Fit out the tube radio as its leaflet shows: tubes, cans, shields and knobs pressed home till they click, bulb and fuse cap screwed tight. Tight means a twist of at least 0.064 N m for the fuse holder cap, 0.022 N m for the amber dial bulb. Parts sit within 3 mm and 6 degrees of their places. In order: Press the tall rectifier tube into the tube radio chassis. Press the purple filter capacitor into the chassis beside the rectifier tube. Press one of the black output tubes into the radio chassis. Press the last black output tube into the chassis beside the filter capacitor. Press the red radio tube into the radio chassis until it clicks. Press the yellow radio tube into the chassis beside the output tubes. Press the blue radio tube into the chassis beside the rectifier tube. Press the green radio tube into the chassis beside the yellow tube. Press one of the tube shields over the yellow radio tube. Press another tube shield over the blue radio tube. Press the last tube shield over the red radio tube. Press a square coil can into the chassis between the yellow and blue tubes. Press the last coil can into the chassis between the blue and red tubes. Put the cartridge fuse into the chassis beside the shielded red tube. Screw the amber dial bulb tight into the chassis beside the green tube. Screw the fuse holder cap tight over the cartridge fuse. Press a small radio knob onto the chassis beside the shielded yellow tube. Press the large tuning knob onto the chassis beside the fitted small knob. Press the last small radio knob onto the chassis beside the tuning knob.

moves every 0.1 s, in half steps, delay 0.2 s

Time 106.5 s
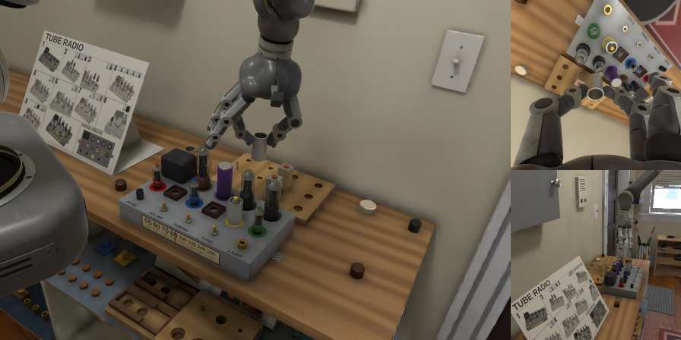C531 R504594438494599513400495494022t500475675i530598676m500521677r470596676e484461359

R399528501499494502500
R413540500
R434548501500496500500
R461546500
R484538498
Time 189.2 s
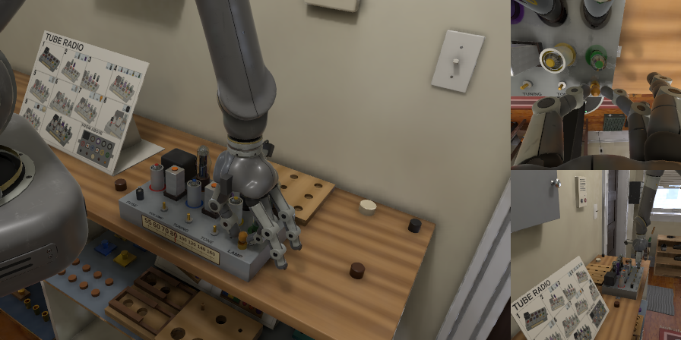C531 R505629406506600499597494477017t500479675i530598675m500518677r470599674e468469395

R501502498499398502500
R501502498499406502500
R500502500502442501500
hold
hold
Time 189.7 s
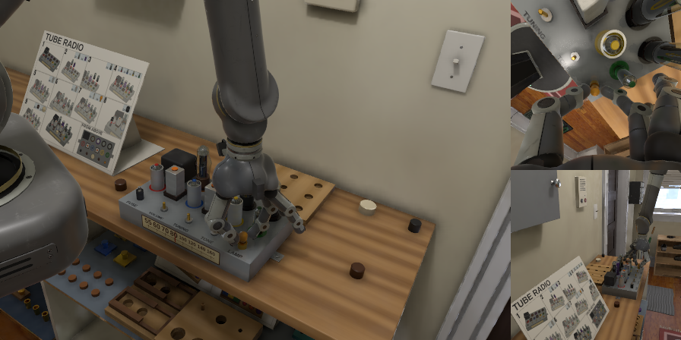C531 R505629405505600503587494550018t500478675i530604672m500519677r470605671e477468386

hold
R502502499500498500500t500501500i500521485m500499500r500520486
R501502498500504500500t500510497i500516489m500485495r500515489
R500502500500548500500t500520492i500507495m500470486r500506496
R500502500500592500500t500527487i500493505m500462478r500493505
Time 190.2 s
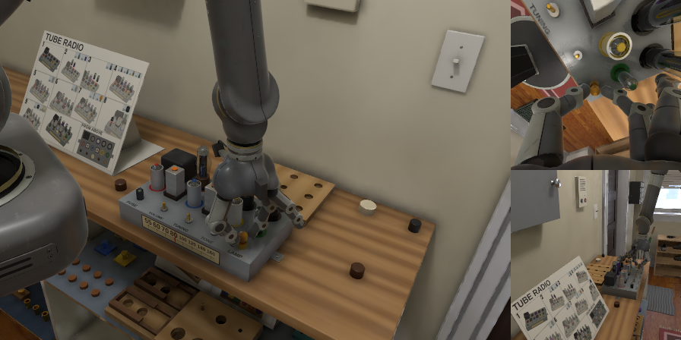C531 R505629405505600503587494550014t500479675i530617663m500517676r470617663e477468385

R499502502498610499500t500521491m500471485
R500502500498610499500t500517493i500492505m500476489r500492505
R500502500500608500500t500516494i500492505m500478490r500492505
R500502500500608500500t500515494i500492505m500479491r500492505
R500502500500608500500t500514494i500492505m500480491r500492505
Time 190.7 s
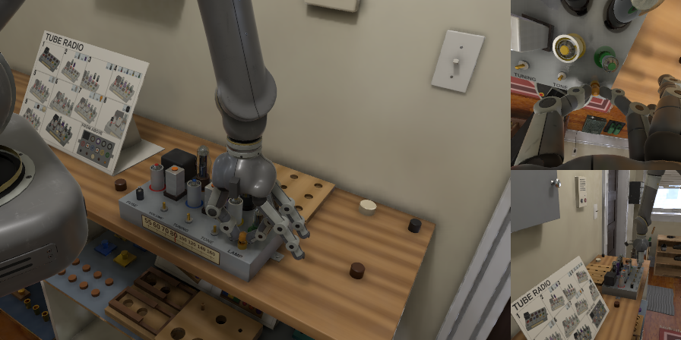C531 R505630405505600498589495455010t500481675i530608669m500515676r470608669e468470396

R500502500499608498500t500513495i500492505m500481492r500492505
R500502500498608499500m500482492r500494503
R500502500500600500500t500512495m500483493r500496502
R502502501501560498500t500511496i500499500m500484494
R502502501500518500500r500498501
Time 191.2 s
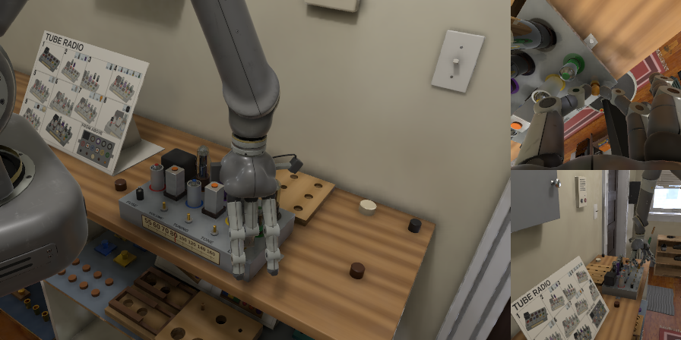C531 R504630405500600495506495400011t500481675i530598675m500515676r470598675e457475408

R500502500500502500500m500485494
Rt500510496i500498501
Rt500509497i500497501m500486495
Rt500507497i500498501m500490496r500499500
R500502500500500500500t500502499i500501500m500496499r500499500
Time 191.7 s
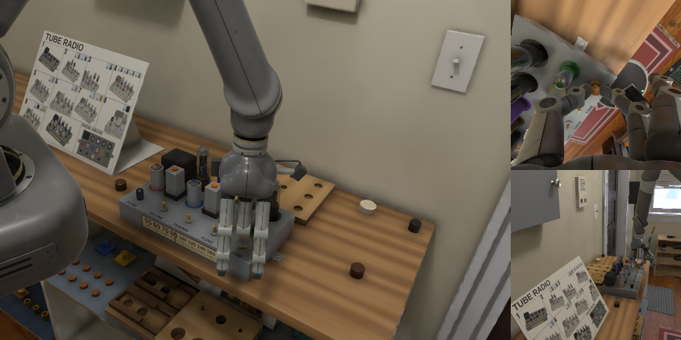C531 R504629405500600495497495400011t500481675i530596676m500515677r470596676e456476409

Rt500499500i500503499m500501500r500501500
R500502500500492500500t500498500i500502499m500502500
R500502500500478500500r500501500
R500504500500452500500
R501504498500426500500
R501502498500416500500
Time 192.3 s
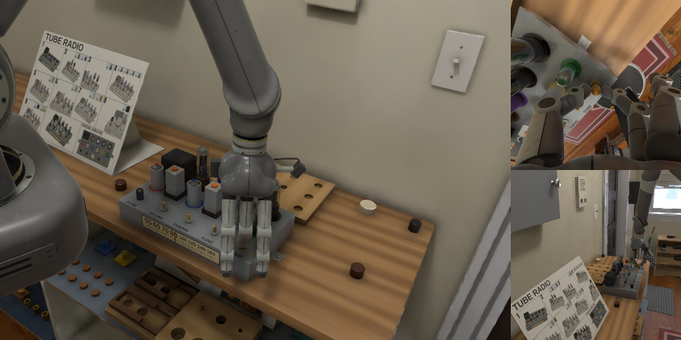C531 R504629406501600495516495401016t500479675i530598675m500518677r470597676e457475407

R500502500500416500500
R500502500500416500500
R500502500500416500500
R501502498499416502500
R501502498499422502500
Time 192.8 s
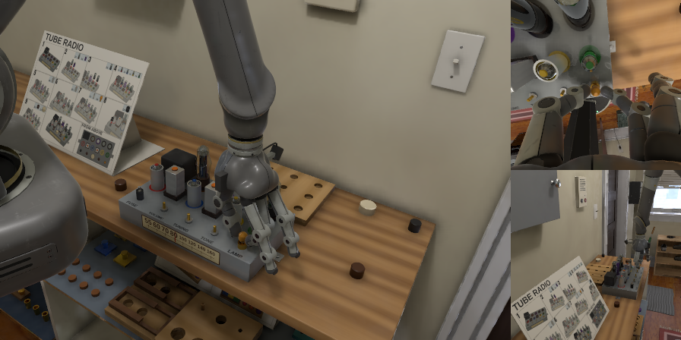C531 R505629406505600497583494445016t500479675i530598675m500518677r470597676e465470398

R500502500502452501500
hold
R500502500500500500500
R500502500
hold
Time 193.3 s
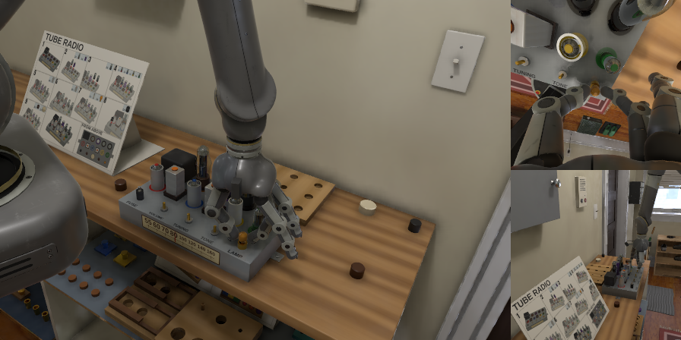C531 R505629406506600499598494480016t500479675i530598675m500518677r470597676e470469394

Rt500503501i500527482m500498501r500528481
R501502498500498500500
Rt500499501m500497501
R500504500500506500500t500498500m500496500
R500504500500520500500t500503499i500502498m500498499
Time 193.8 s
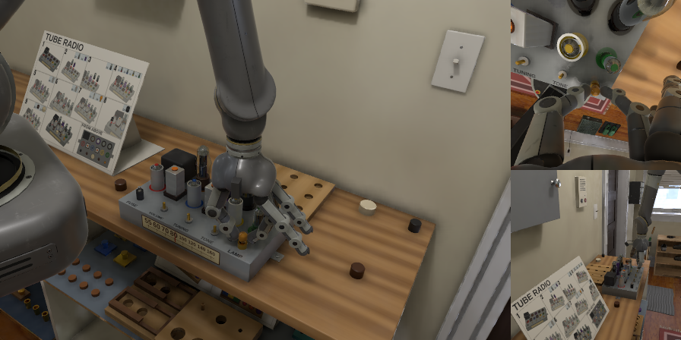C531 R504629405506600499598494481014t500480676i530622659m500517678r470622659e469469394

R500504500500548500500t500507498i500499501m500495498r500499501
R498504499500572500500t500510497i500494505m500491496r500495505
R500502500500584500500t500509497i500493506m500490496r500492506
R500502500500586500500i500493506m500489496r500492507
R500502500500586500500t500508497i500492506r500492506
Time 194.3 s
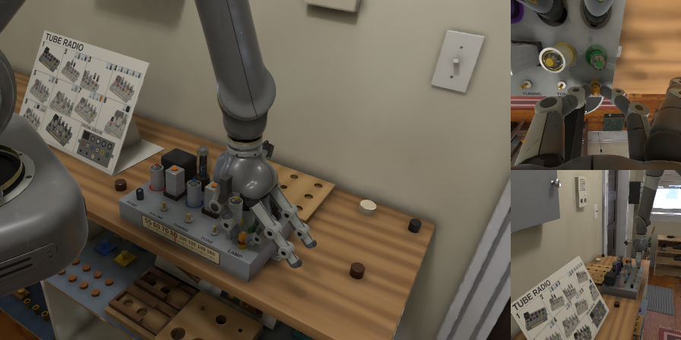C531 R505630405504600496570495429012t500481676i530619662m500516678r470618663e464471399

R500502500500584500500i500492506r500492506
R500502500500584500500i500492506r500492505
R500502500498580499500i500492505r500492505
R500502500498550499500r500492505
R500502500500518500500i500497502r500492505
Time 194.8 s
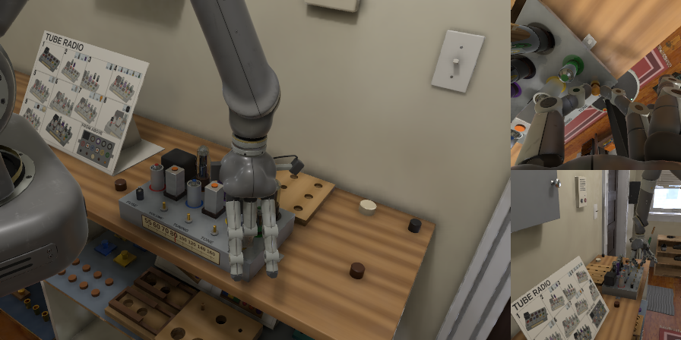C531 R504629405500600495504495400012t500481676i530610669m500516678r470608670e456476409

Ri500496502r500493504
Ri500495503r500496502
Ri500497502
Ri500497501m500488495r500498500
hold
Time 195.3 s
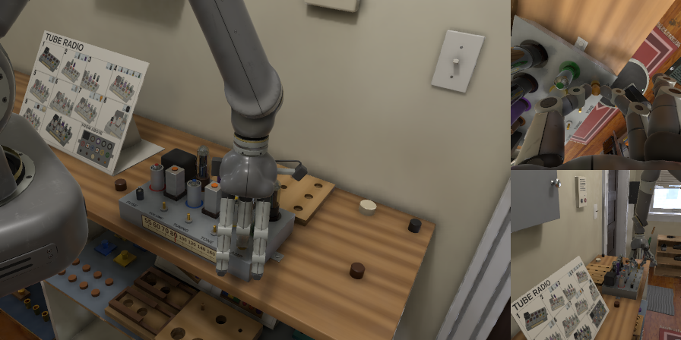C531 R504629405499600495496495400011t500482676i530603673m500516678r470599675e455477410

Ri500499500r500497501
Rt500505498i500499500m500491497r500498501
Rt500502499i500501500m500497499r500500501
Rt500499500m500501500r500501500
Rt500498500m500502500
Rt500497500m500503500
Rt500495500m500504500
Rt500490500i500511493m500510500r500513492
Ri500514491r500520488
Ri500514490r500522486
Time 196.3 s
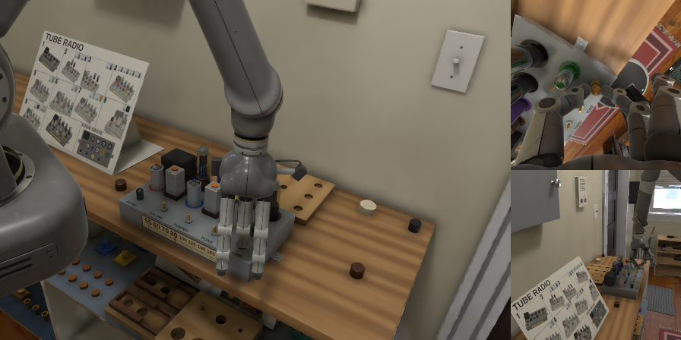C531 R504629405499600495496495400020t500477676i530601674m500520678r470598675e455477410

Ri500513490r500515489
Ri500510491r500508493
Ri500508493
Rr500505496
Ri500503498
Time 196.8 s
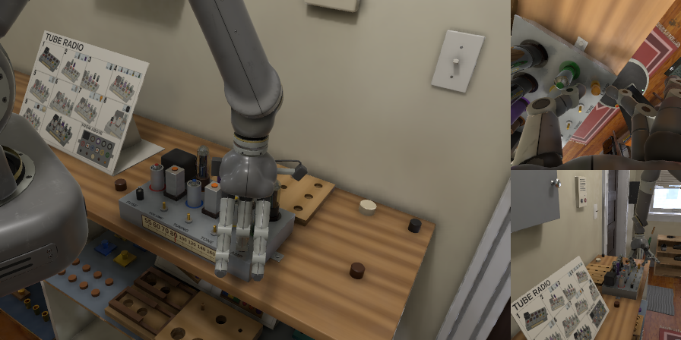C531 R504629405499600495496495400035t500470676i530621660m500528678r470620662e455477410

R500498500r500505496
R500484500
R502466499
R509450498501496498500r500501499
R521444499499490496500
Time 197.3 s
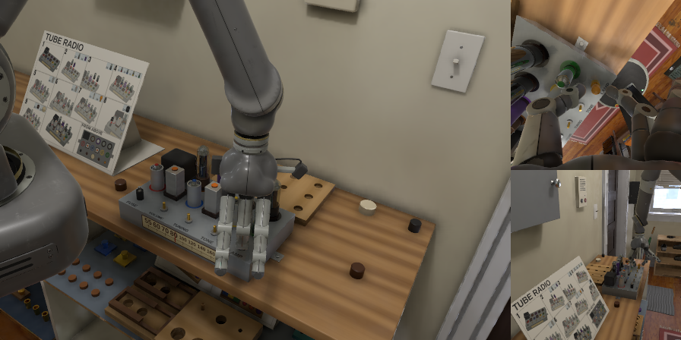C531 R505627405499600495496495400036t500470676i530625657m500528678r470624658e453474408

R550452507500484494500
R576466516500478492500
R595484525501474490500
R602498531501472488500
R603510535501472488500
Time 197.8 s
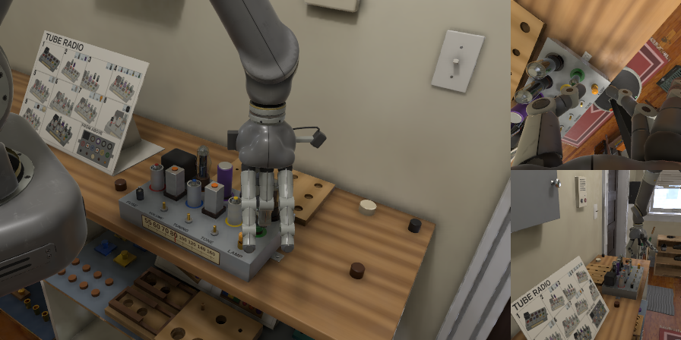C531 R518614408506600496510495401036t500470676i530625657m500528678r470623658e453470404

R602516537503472488500
R602518537505472489500
R602520539505472487500
R599520540507472487500
R599522540507472487500
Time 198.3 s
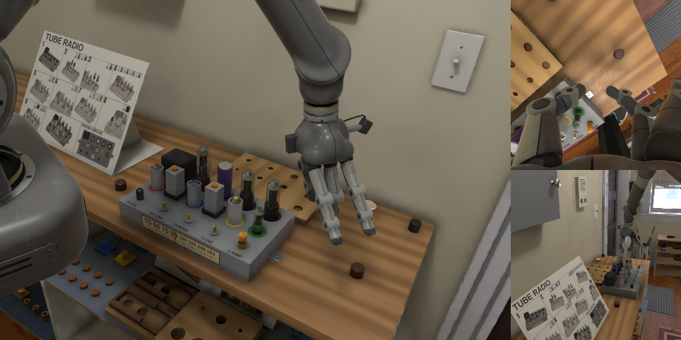C531 R546616418517599500536494407036t500470676i530625657m500528678r470623658e468480406

R602522539507472487500
R601522539509472488500
R600522538509472490500
R600524538511472490500
R601528541511472490500
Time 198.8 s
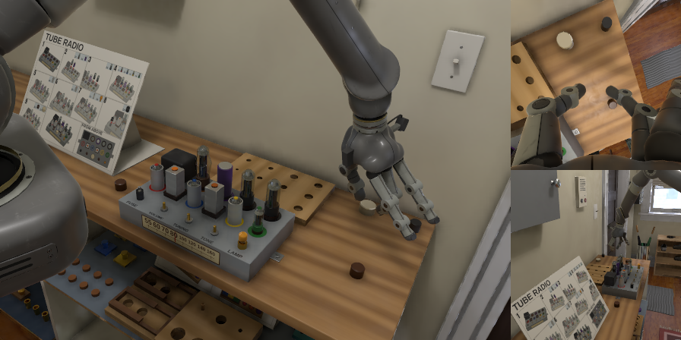C531 R574622429525596511559494420036t500470676i530625657m500528678r470623658e487493402

R598530538511472490500
R586536535511476490500
R572542527510480492500
R543544517507488496500
R516540508505496497500
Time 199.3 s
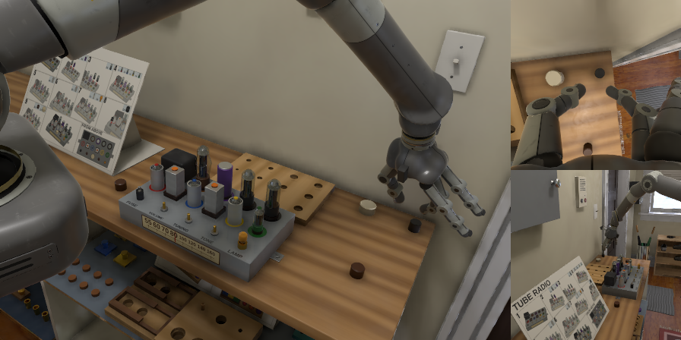C531 R600629439527593525577495437036t500470676i530625657m500528678r470623658e505514394

R503526503
hold
hold
hold
R499504502
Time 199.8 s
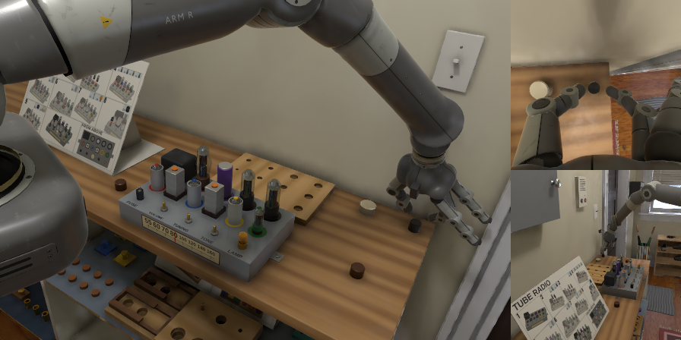C531 R604636441527592528579495439036t500470676i530625657m500528678r470623658e508519392

R500504500
hold
hold
R499518502
R501534502
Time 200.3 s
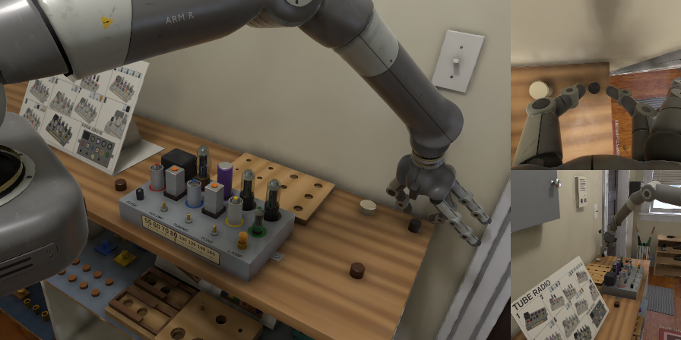C531 R604636441527592528579495439036t500470676i530625657m500528678r470623658e508519392

R501542502
R502538501
R498524499
hold
hold
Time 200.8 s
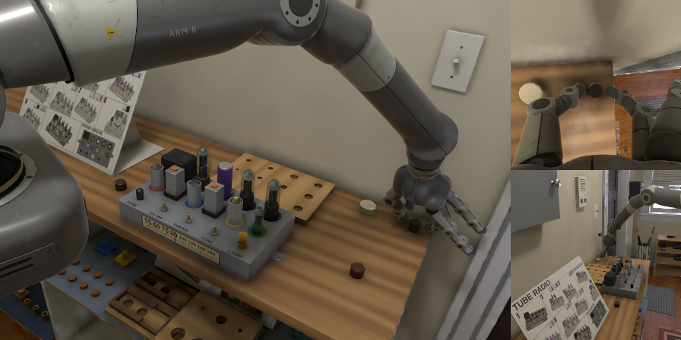C531 R604644441527592528579495439035t500470676i530625657m500528678r470623658e509526392

Rt500503500m500496500
Rt500504500m500495500
Rm500495500
R502504499t500504500m500495500
Rt500504500m500495500
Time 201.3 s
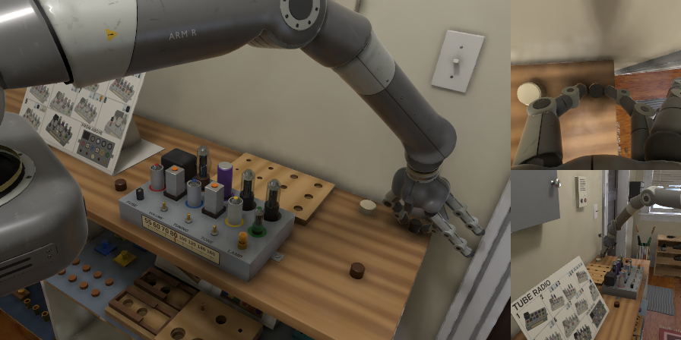C531 R604644441527592528579495439029t500472676i530625657m500524678r470623658e509526392

Rt500504500m500495500
Rt500504500m500495500
Rt500501500m500496499r500501499
Rt500506498i500497503m500490496r500499501
Rt500510496i500493506m500484493r500495504
R500502500t500511496i500493506m500483493r500491507
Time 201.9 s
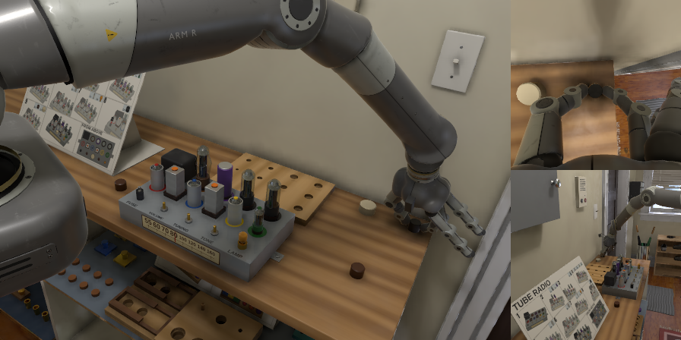C531 R604644441527592528579495439022t500475676i530625657m500520679r470623659e509526392

R498488499t500512496i500492506r500491507
R494470498500496500500t500508498i500492506m500489496r500492506
R474454497500486500500t500505499i500492506m500493498r500492505
R452448496500476500500i500492505r500492505
R430448498500462500500t500506498i500492505m500491497r500493504
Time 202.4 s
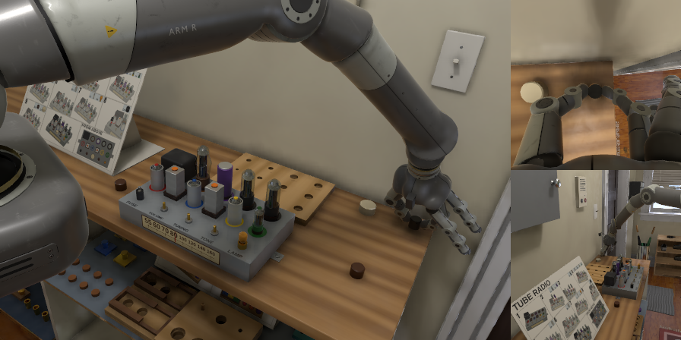C531 R601638441526592530582495443020t500475676i530613666m500519678r470611668e509519391

R413452502500450500500t500508497i500492505m500489496r500492504
R408456503499444502500t500509497i500492505m500487495r500493504
R406460503499444504500t500510497i500493504m500485495r500493503
R404462502499444504500t500510497i500496502m500484494r500494503
R404462504501442502500t500511496i500498501m500483493
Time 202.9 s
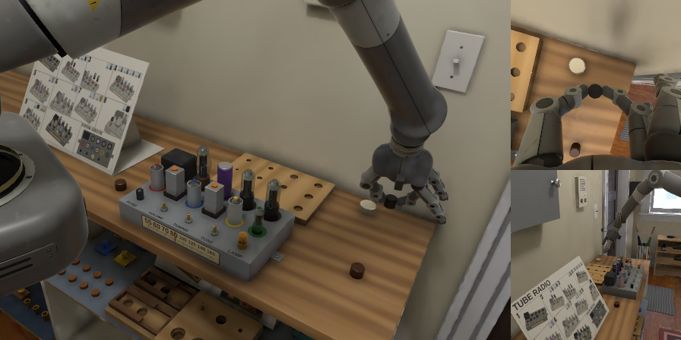C531 R581626441514592537598494479020t500476675i530602673m500519678r470601674e506496380

R406462504501442502500i500498501r500497501
R406464503499440504500r500498501
R406464504499440504500
R403464506499440504500
R403466506499440502500
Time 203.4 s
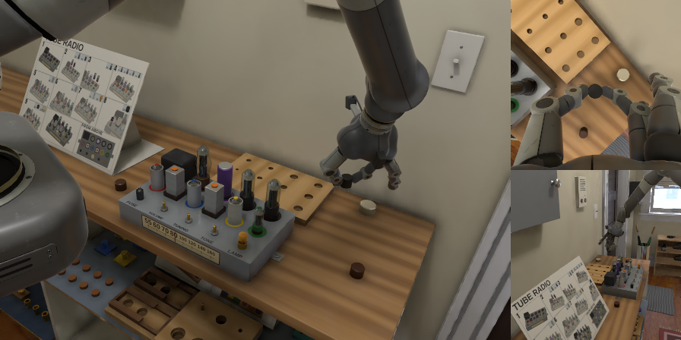C531 R554615442492592539594494534020t500476675i530598675m500519678r470595676e502484372

R404468504499440502500
R402470503499440504500
R402472503498440501500
R401478501498440501500
R399484500499440502500
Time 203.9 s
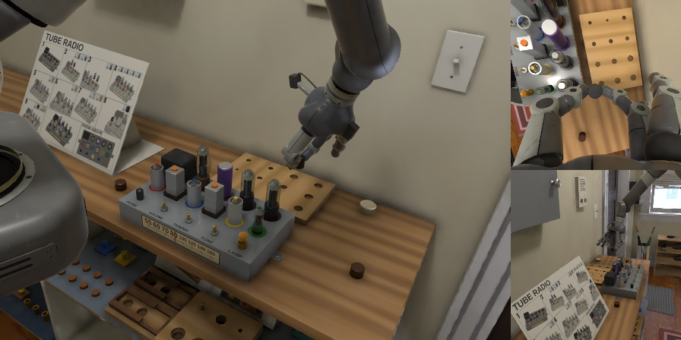C531 R527606443473592528561494579020t500476675i530598675m500519678r470595676e495475371

R397490500499440502500
R395494498498442501500
R395500498498440501500
R395506498498440501500
R395510499498440501500
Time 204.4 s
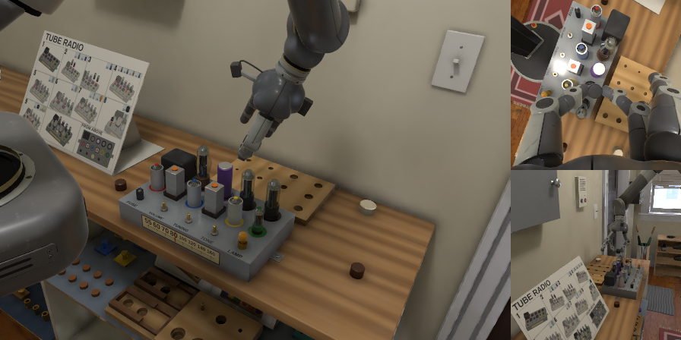C531 R499601442462592509509494599020t500476675i530598675m500519678r470595676e488471375

R397514500499442502500
R397520498499444502500
R398526496498444499500
R401534499498444499500
R404542502500446500500
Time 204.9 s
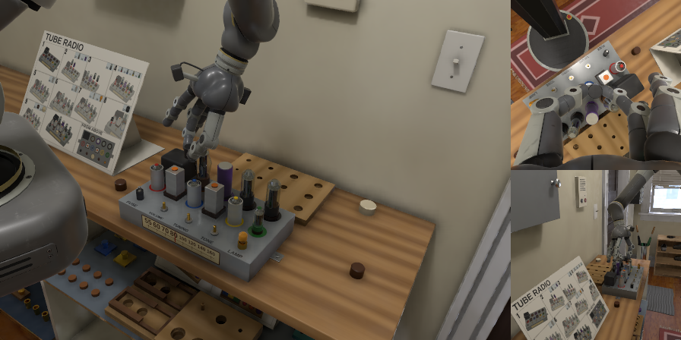C531 R470605440463592487454495589020t500476675i530598675m500519678r470595676e482471385

R421552500500454500500
R440556499500466500500
R467550502500480500500
R487538501
R498522499502500501500
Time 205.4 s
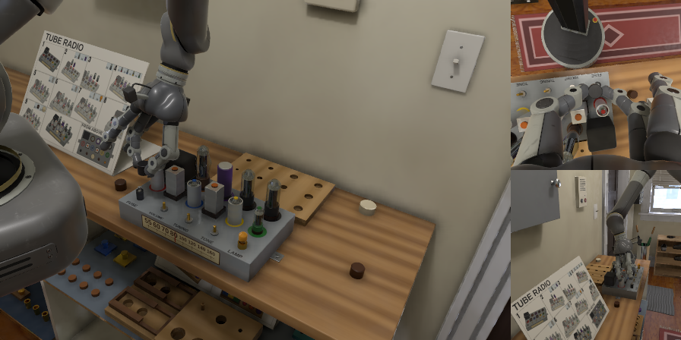C531 R448618440472592472421495562020t500476675i530598675m500519678r470595676e477479400

R501510498t500509497i500499500m500486495
Rt500506498m500492497r500499500
Rt500504499m500493498r500501500
Ri500499500r500502499
hold
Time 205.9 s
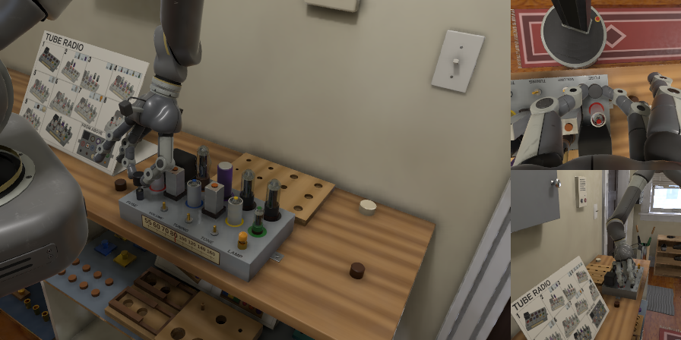C531 R448622440473592472421495561021t500476675i530596676m500520678r470596676e477481401

Ri500501500r500502499
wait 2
R499508502
R498512501
R498512501
R500510500i500501499
R500508500
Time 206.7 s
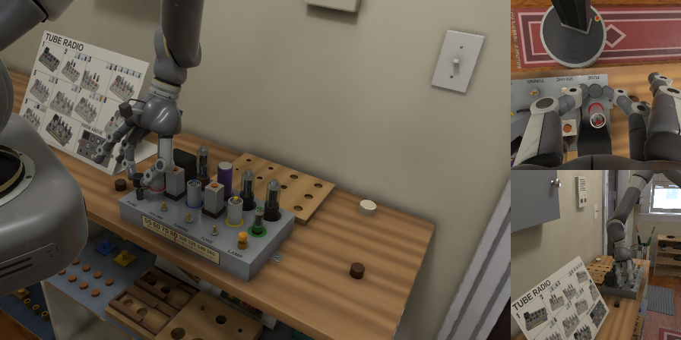C531 R448623441473592472421495561021t500476676i530598675m500520678r470597675e478482402

R500508500
R500512500
R500514500
R500514500
R500514500
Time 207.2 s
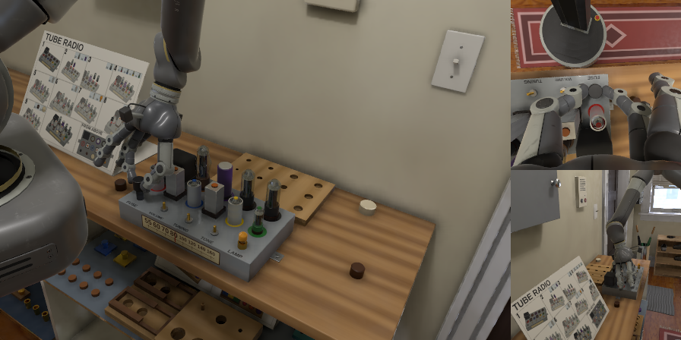C531 R448626440473592472421495561021t500476676i530599675m500520678r470597675e478484403

R500510500
hold
Rt500506498i500499501
Rt500507498i500498501m500490497r500499500
Rt500509497i500497501m500487496
R501504498500502500500m500485495r500498501
R501504498500508500500t500508497i500498501m500487496
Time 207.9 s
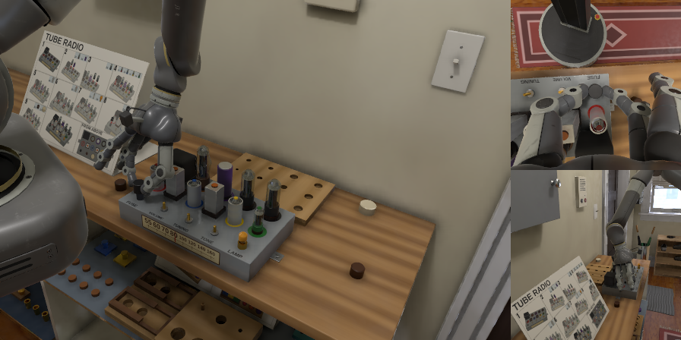C531 R448627441473592472421495561021t500476675i530598675m500520678r470597675e478485404

R502502499500530500500t500507498m500489497
R503502497500552500500t500508498m500487496
R503504497500562500500t500509497m500486495r500499500
R503504497500560500500t500510497m500484494
R502502499502538501500t500511496m500483493
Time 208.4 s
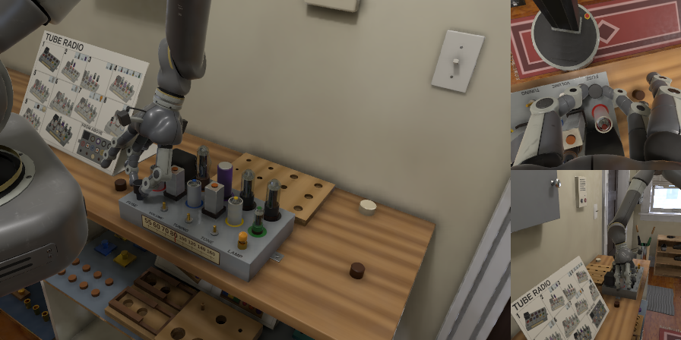C531 R448627440465592483446495584020t500476675i530595676m500519678r470595676e481483399

hold
Rt500509497i500499500m500486495
Rt500505498m500491497
R500502500500500500500t500503499m500495498
R500504500500502500500t500501500i500501500m500498500
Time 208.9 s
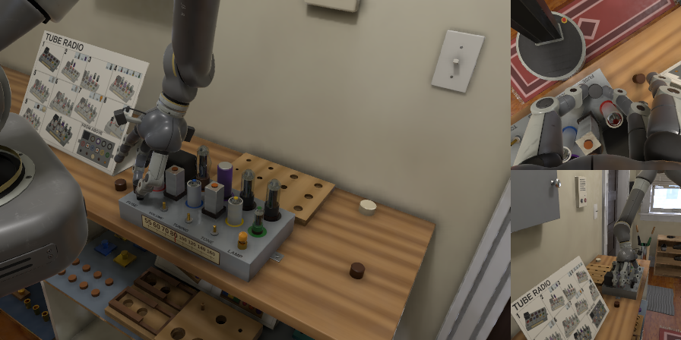C531 R448627440463592489461495592020t500476675i530594677m500519678r470594676e483481396

Rt500499500m500501500
R500500500502494494500t500498500m500502500
R499500498505484487500t500497500m500503500
R497500497514476479500t500497500
R495500497519470474500t500499500
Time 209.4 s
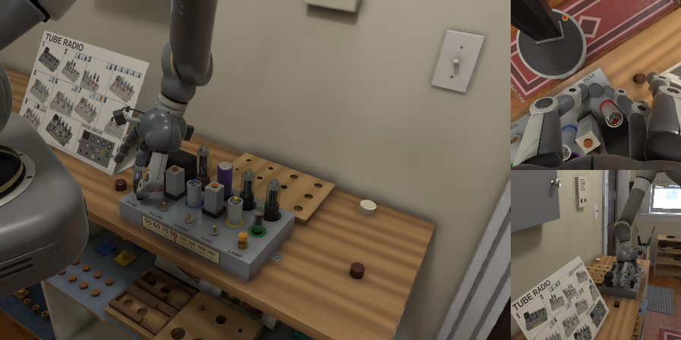C531 R448627440467594489456495590025t500474676i530595676m500522678r470594676e480479397

R495500497520470470500t500501500
R495500497520470470500t500501500i500502499m500501500r500502499
R494500498519470474500
R497500497518476480500
R499502498516480486500i500512493m500501499r500513494
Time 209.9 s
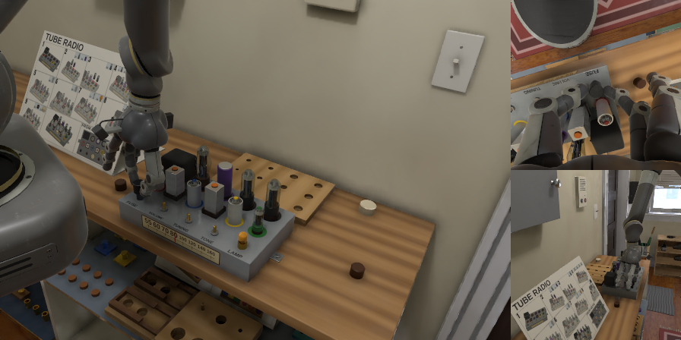C531 R447627440493600502431494572027t500473676i530596676m500524679r470595676e459469400

R499502498514482487500t500499500i500517490r500520489
R497504495514482487500i500516490r500520488
R497504495514482487500i500516489m500501500r500515490
R497502497516482488500i500513490r500511491
R499502498516482488500i500510492
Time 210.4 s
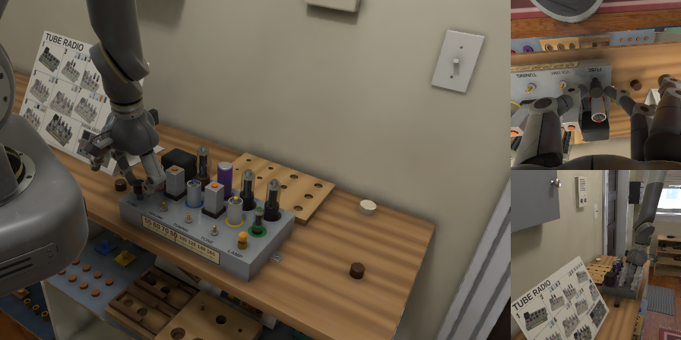C531 R447627439503599516418493557029t500473676i530614665m500525678r470616664e440465402

R501502498513470489500i500506495r500505496
R502502499506448493500
R504502499501432498500
R506502500500430500500
R504502499500442500500
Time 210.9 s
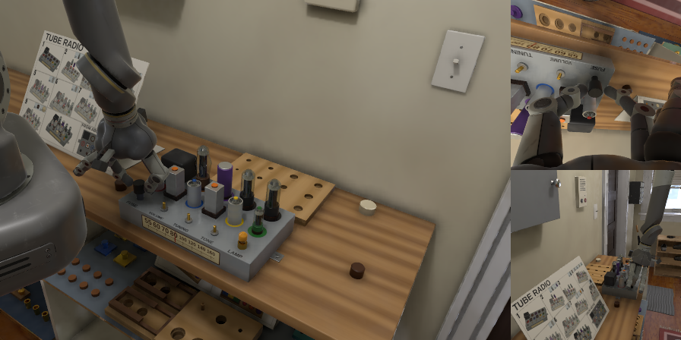C531 R447627439500597526402495520029t500472676i530625657m500525678r470625657e433466404

R501504498500470500500
R500504500
R498504499499500502500
hold
hold
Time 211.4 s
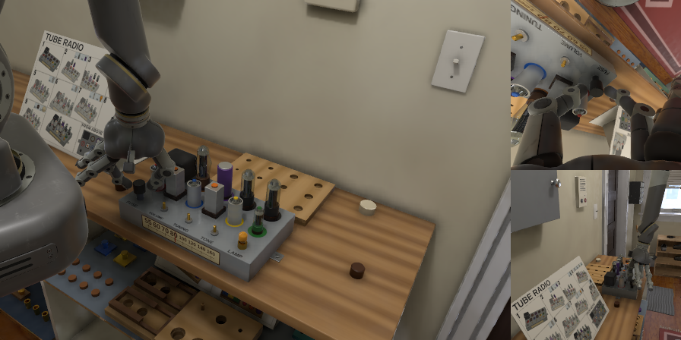C531 R447627439493597525400495493029t500472676i530625657m500525678r470624657e441465402

R498504499502498501500t500501500
R498504499500500500500t500507498i500497502m500489497r500499501
R499504498500526500500t500503500i500501500m500497500r500500499
R499504498500554500500t500507498i500499501m500489497r500499501
R496504499500568500500t500515494i500496504m500475489r500496503
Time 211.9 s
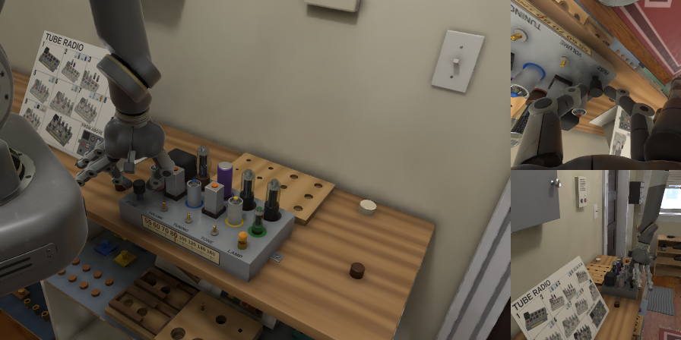C531 R447627439495596526400494501023t500476675i530623658m500522677r470624658e439465403

R496502501501580498500t500517493i500493506m500472487r500493505
R498502501501590498500t500517494i500492506m500474489r500491507
R498502501501592498500t500515495i500492506m500476490r500492506
R499500502500592500500i500492506m500477491r500492505
R499500504498592499500t500513495i500492505m500478491r500492505
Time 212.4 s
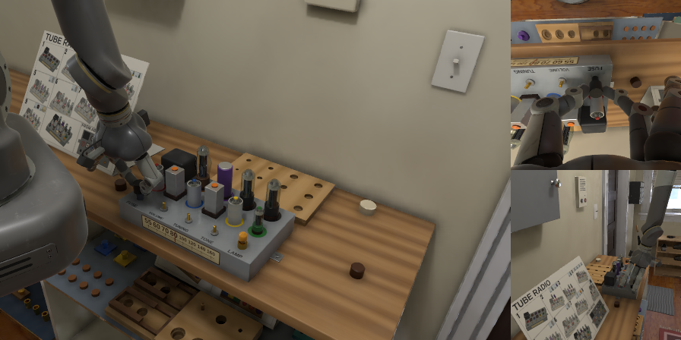C531 R447627439516596521437494577019t500478674i530615665m500520677r470613666e419467405

R499502504499584498500t500512496i500492505m500479492r500492505
R499502502501548498500t500511497i500492505m500480493r500492505
Rt500510497i500492505m500482494r500492505
R502502501500500500500t500510496i500492505m500484494r500493504
Rt500508497i500493503m500486495
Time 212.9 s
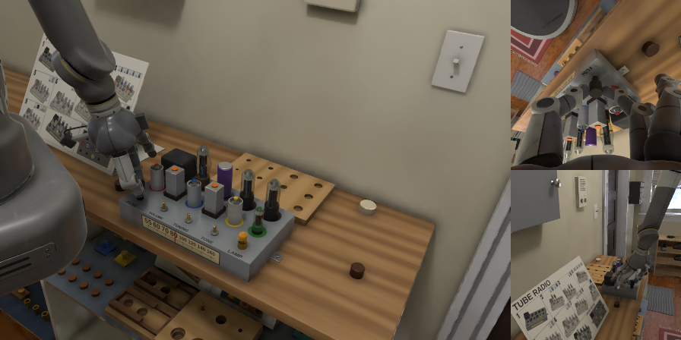C531 R447627440524597510481494598020t500478675i530604672m500520677r470602673e407470405

R502502501t500505498i500497501m500491497r500498501
R502502501500500500500t500502499i500502499m500497499r500502499
R502502501500500500500t500499500i500505498m500501500
R502502499500490500500t500498500m500502500
R502502499500474500500t500498500i500502499m500502500
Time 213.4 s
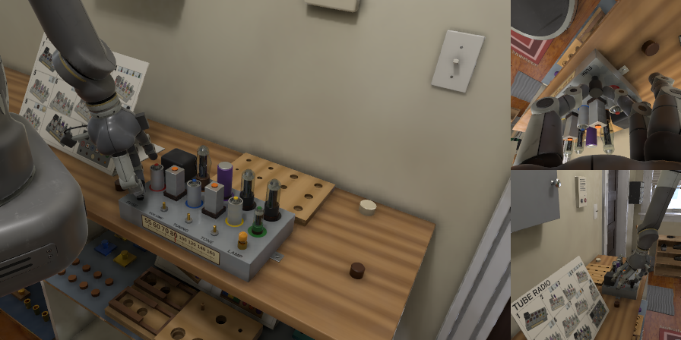C531 R447627440524597510481495598022t500476675i530601674m500522677r470600674e407470405

R502502499500448500500
R503502497500424500500
R503502497500412500500
R503502497500410500500i500501499r500502499
R503504497499412502500i500505497r500506496
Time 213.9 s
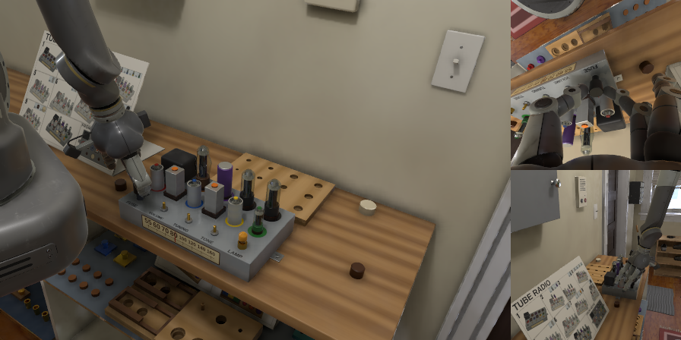C531 R447627439516596521432495573026t500474675i530603673m500524677r470601674e418467404

R503504497499414502500
R504502499501420502500t500499500i500508495m500501500r500509495
R502502499501426502500i500510493r500511493e582490478
R502502501499448502500i500511492r500511492
R502502501500480500500t500499501i500511492
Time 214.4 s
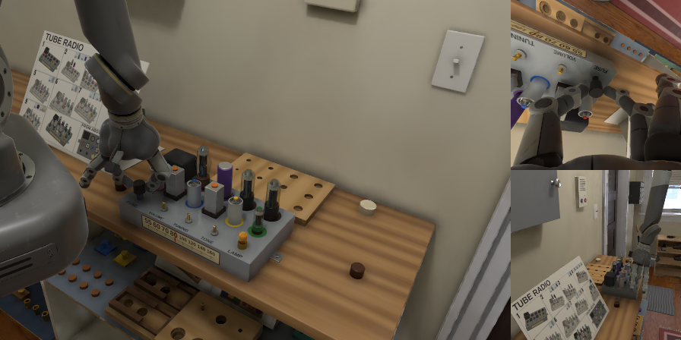C531 R447627439496596526400495502027t500474675i530611668m500524677r470612668e438465403

Rt500499501i500509493m500501501r500506495
hold
Rt500499500i500503497
Ri500502498
hold
